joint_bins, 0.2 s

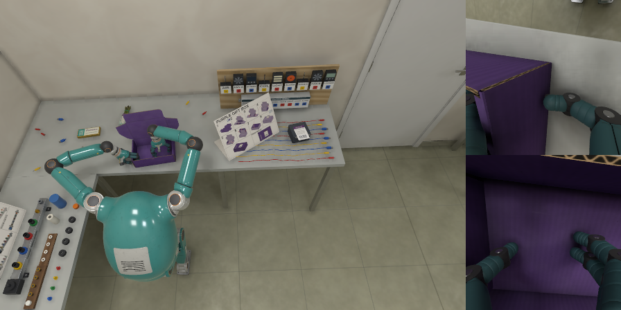R joints 142 53 -95 94 114 -83 -40, 516 -64 20, -2 0 -100, -29 96 1, 71, tips 0 -42 145, 12 47 147, -12 44 146. L joints 132 84 -90 124 -66 56 160, 455 107 11, 7 -46 -88, -11 88 -47, 9, tips 0 9 124, 12 -19 129, -12 -16 131. Torso joints 308. Base. Camera -597 -571 1646, 55 2 -83, -2 -100 -4

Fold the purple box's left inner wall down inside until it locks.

136 128 135 119 135 113 124 109 128 131 127 128 126 128 128 126 128 128 128 128 128 128 128 128 0 128 128 128 128 128 128 128 128 128 128 128 128 128
